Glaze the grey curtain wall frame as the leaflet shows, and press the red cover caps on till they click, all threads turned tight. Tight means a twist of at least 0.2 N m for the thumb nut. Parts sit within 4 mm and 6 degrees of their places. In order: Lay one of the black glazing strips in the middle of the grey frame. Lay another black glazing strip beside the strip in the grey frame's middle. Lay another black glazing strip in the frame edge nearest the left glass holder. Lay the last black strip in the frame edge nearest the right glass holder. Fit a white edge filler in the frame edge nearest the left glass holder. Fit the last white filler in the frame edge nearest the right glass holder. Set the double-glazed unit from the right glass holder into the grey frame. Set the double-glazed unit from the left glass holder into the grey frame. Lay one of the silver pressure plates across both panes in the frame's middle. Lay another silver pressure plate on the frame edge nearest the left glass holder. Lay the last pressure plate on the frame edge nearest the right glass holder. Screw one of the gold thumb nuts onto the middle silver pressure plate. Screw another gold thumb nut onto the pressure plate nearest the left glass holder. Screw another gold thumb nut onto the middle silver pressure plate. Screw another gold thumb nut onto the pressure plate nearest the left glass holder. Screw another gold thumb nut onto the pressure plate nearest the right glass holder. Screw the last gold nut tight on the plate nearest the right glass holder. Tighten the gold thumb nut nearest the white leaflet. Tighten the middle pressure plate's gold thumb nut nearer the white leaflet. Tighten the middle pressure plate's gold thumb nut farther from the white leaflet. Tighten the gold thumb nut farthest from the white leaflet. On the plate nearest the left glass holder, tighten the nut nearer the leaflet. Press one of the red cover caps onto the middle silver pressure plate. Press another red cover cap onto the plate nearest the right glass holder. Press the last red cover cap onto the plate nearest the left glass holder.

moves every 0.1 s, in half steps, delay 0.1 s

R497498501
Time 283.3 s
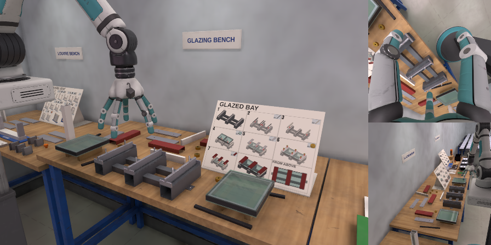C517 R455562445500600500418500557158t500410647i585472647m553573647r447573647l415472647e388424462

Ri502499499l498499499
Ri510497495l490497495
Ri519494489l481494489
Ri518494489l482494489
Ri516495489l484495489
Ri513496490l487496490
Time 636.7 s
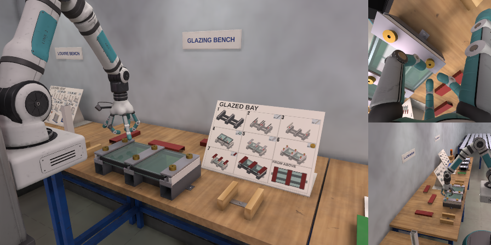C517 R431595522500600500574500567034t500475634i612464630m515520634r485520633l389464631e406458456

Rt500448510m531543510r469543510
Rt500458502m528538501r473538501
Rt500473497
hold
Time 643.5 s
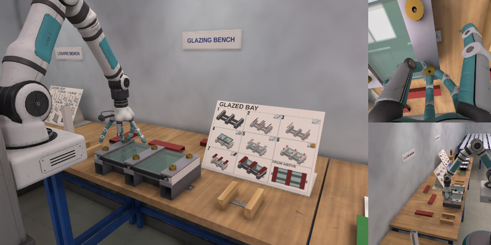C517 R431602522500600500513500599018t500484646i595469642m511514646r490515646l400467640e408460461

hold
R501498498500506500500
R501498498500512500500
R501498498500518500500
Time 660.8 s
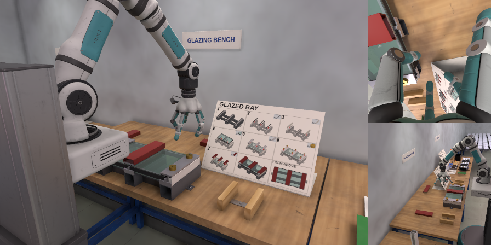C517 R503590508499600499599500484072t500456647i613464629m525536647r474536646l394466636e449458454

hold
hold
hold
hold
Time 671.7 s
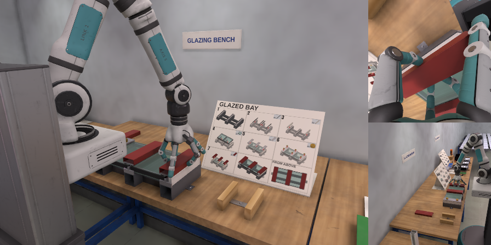C517 R494605464501600499416501554053t500465638i607466634m519529637r482530637l393465634e449454440

R500498500t500500501i501500499m501501502r499501502
Rt500501501i498500501m501501502r499501502l501500501
R500492500t500498504m502502505r498502505l500501500
R500474500t500494508i500499500m505505508r495505508l498500499
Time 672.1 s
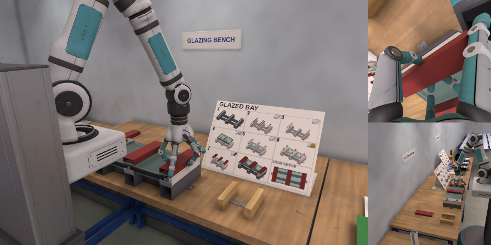C517 R494604465500600500416500554057t500463639i609466633m520531639r482532639l392464634e449454440

R498452504t500493508i499499501m505504506r494504506l496499497
R487432518t500495504i504498496
R472426538i504498496r497500501l496499496
R455446565t500500499i506498495m501500500
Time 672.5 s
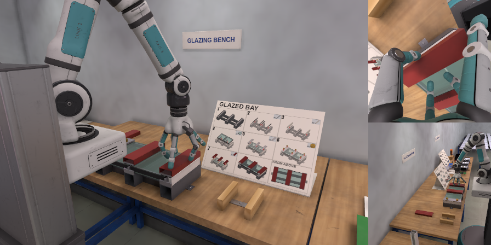C517 R493595466500600500416500554071t500456647i607465635m525536646r476536646l390464632e440451436

R443470588l497499497
R437488601
R435494604
R434498603l496499496
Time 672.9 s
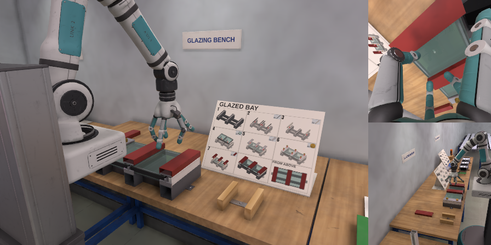C517 R482587484501600499416501554072t500456646i612464630m525536647r475536647l390464632e432449436

R434500601
R434500601
R436500602
R436500602
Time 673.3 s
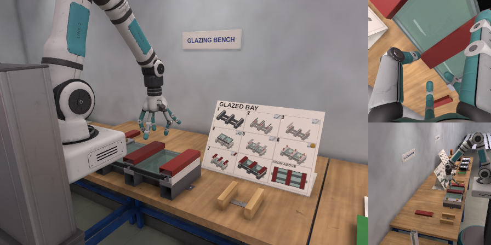C517 R468587506501600499416501554072t500456646i611464631m525536647r474536647l389464631e432451445

R434502601
R434500601
R436500602
R436500602
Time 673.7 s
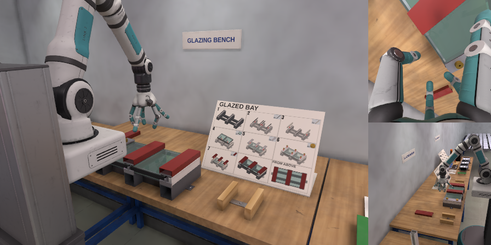C517 R454587528501600499416501554072t500456646i611464631m525536647r474536647l389464631e430455457

R435500600
R435498600
R435498600
R435500600
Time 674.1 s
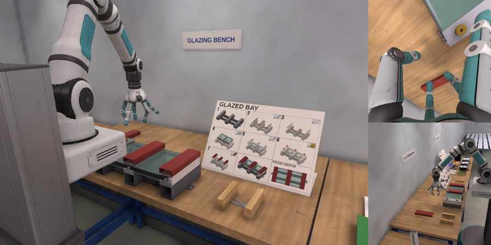C517 R440587550501600499416501554072t500456646i611464631m525536647r474536647l389464631e427462471

R437504601
R438512599
R438522594
R441542587
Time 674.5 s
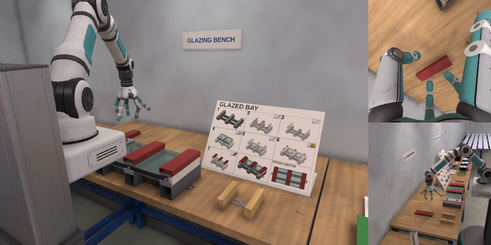C517 R426588572501600499416501554072t500456646i611464631m525536647r474536647l389464631e422473485

R448562579
R461582561502498501500
R476592539
R488582519
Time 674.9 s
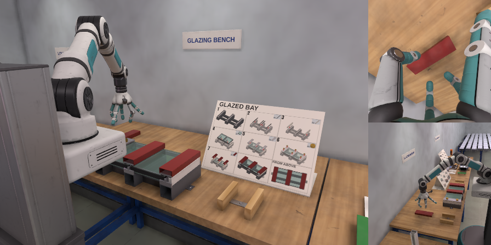C517 R415601590501600499415501553072t500456646i611464631m525536647r474536647l389464631e417491500

R495562506
R500532500
hold
hold
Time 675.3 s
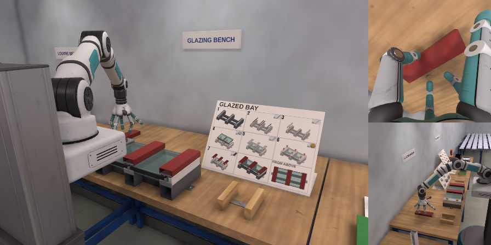C517 R413615593500600499415501553072t500456646i611464631m525536647r474536647l389464631e416501505

hold
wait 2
R500496496
hold
hold
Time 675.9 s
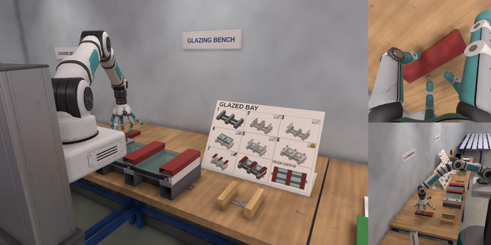C517 R413615593500600500415500553072t500456646i611464631m525536647r474536647l389464631e416500505

hold
R502516496
R504536496
R504546496
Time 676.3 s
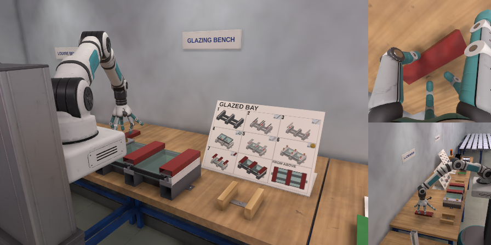C517 R413618592500600500415500553072t500456646i611464631m525536647r474536647l389464631e416501505

R501540498
R499524497
hold
hold
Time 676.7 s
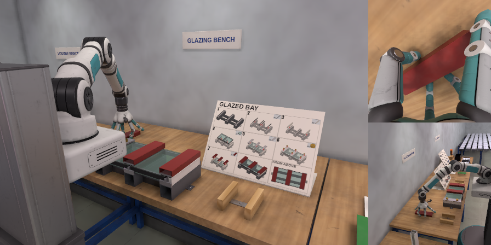C517 R413625593500600500415500553071t500456646i611464631m525536646r475535646l389464631e416506507

R502502496t500502498m499498498r501499498l498499498
R502504496t500505494m497496494r503496494
Rt500505494m497496494
Rt500505494m498496494r503496494
Rt500505494m498496494r502496494l498499498
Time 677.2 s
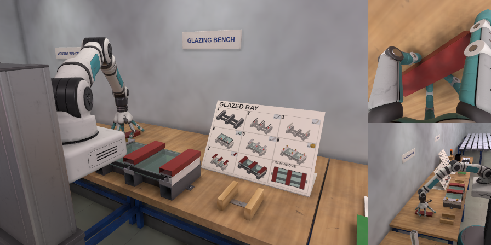C517 R413626592500600500415500553063t500460642i611464631m523532642r477532642l389464631e416506507

R499498497t500505494m497496494r502496494
Rt500502500m500499500r500500501
Rt500504501i500500499m498497501r502497501l501500500
Rt500509500i497501502m496494500r504494500l504501503
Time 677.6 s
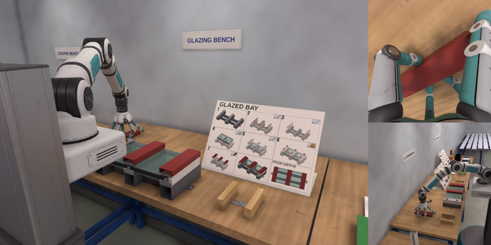C517 R413626592500600500415500553057t500463637i611464631m521530637r479530637l388464630e416507507

Rt500512496i494502505m494491497r506491496l507502506
R501484498t500512495i494502505l506502505
R501464498t500512493i494502504m494490495r506490495l506502505
R501438498i494502505l506502505
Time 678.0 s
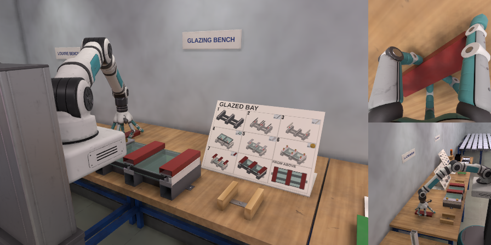C517 R413625592500600500415500553055t500464640i607465635m520529639r480529639l393465635e416506507

R500412496m495490495
R500398487l506502505
R502396470
R503410444
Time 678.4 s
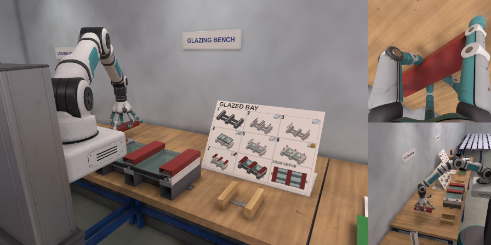C517 R413608592500600500415500553055t500464639i605465636m520529638r480529638l394465635e416495502

R504432415
R505458395
R504474388
R503486385
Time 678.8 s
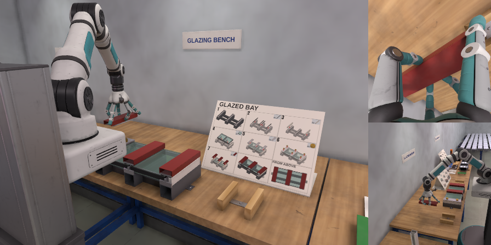C517 R414594576500600500415500553055t500464639i605465636m520529638r480529638l394465635e417476489

R504492384
R504496384
R506496385499502502500
R504498384t500512493i494502504m496490495r504491495l507502505
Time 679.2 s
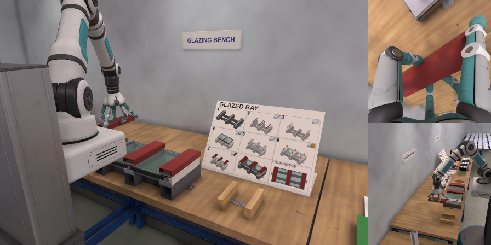C517 R414592552500600500415500553055t500464639i605465636m520529638r480529638l394465635e417463474

R504498384
R504500388
R504502393
R504504406498500499500
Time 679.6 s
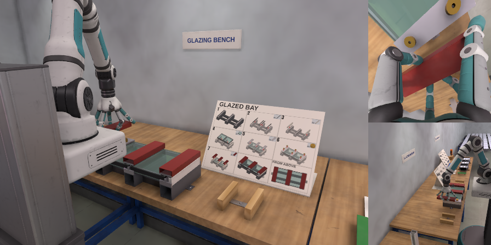C517 R415593527499600501416499554055t500464639i605465636m520530638r480529638l394465635e418454458

R504506428m497489495r504490496
R502506456
R501504480
hold
